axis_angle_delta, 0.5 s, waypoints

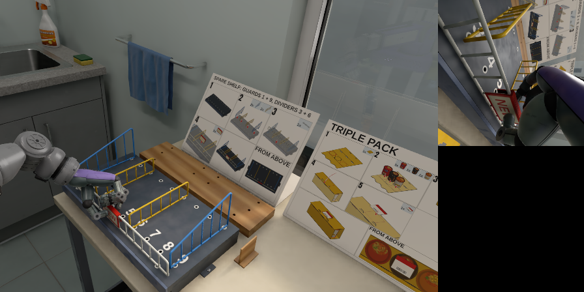R 607 228 923, 11 -63 -77, 99 17 0, 3, tips 18 31 104, 18 64 105, 7 35 83, -8 31 74, -18 31 67. Base. Camera 470 -341 1474, 51 68 -53, 82 -56 8

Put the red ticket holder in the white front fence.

position: -0.1 0.0 4.9; rotation: 0.01 0.04 1.00 0.7; gripper: 0.7; thumb: 0.0 -0.2 0.0; index: -0.1 0.2 0.0; middle: 0.0 0.1 0.3; ring: 0.0 0.1 0.4; little: 0.0 0.1 0.4
base: 0.0 0.0 0.0
